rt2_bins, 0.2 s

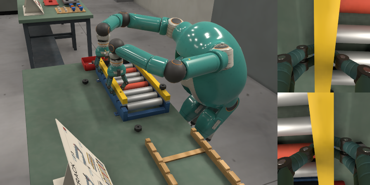R 560 -153 97, 0 -1 -100, 100 -2 0, 16, tips 0 -16 145, 12 17 146, -12 17 146. L 564 87 96, 0 0 -100, -100 2 0, 16, tips 0 17 145, 12 -16 146, -12 -16 146. Base. Camera 927 1214 796, -34 -79 -51, -93 37 3

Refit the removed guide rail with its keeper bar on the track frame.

0 128 128 118 128 128 128 253 128 128 128 128 128 128 128 128 128 128 128 118 128 128 128 252 128 128 128 128 128 128 128 128 128 128 128 128
